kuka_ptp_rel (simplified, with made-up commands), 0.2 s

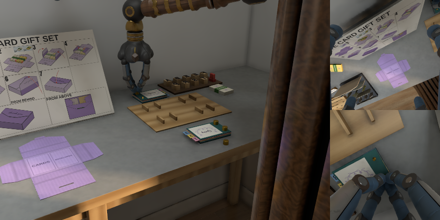R joints 17 77 -95 58 -99 78 -157, 840 -87 45, 0 0 -100, 94 34 0, 1, tips 0 -10 180, 13 0 181, 0 11 181, -12 0 181. L joints -41 102 82 84 -98 -97 64, 773 241 406, 4 -2 -100, 32 -95 3, 195, tips 0 110 179, 110 0 179, 0 -110 179, -110 0 179. Torso joints 366. Camera -255 396 470, 80 -44 -40, -48 -87 0

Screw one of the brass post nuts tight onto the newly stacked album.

R: PTP_REL {A1 -0.20, A2 -0.38, A3 0.40, A4 -0.47, A5 -0.38, A6 0.09, A7 18.52}
R: GRIP(0.5)
R: SET_thumb({thumb_x 0.0, thumb_y 4.4, thumb_z -2.4})
R: SET_index({index_x -5.5, index_y -0.2, index_z -3.3})
R: SET_middle({middle_x 0.0, middle_y -5.5, middle_z -3.4})
R: SET_ring({ring_x 5.2, ring_y 0.2, ring_z -3.2})
L: PTP_REL {A1 0.10, A2 -0.03, A3 0.05, A4 -0.19, A5 0.02, A6 -0.01, A7 0.10}
